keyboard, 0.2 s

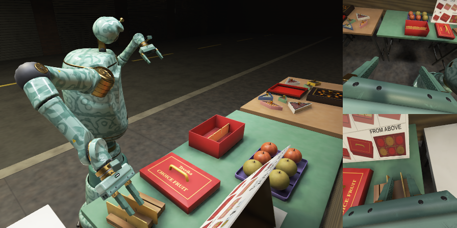R -116 525 485, 61 71 -37, -52 0 -86, 34. L -118 289 1575, 60 63 -49, -71 13 -69, 110. Base. Camera 637, -1 41 91, 100 1 0

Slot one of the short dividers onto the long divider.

R> a1 f2 s3
